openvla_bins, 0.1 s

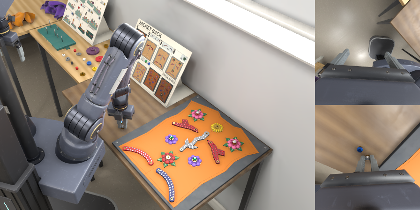R -161 95 1479, 0 74 68, 97 16 -18, 16. L -668 -222 1465, 0 74 67, 96 20 -21, 110. Base. Camera 1086, 0 -74 -68

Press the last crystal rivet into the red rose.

128 128 128 128 128 128 0 128 128 128 128 128 128 255 128 128 128
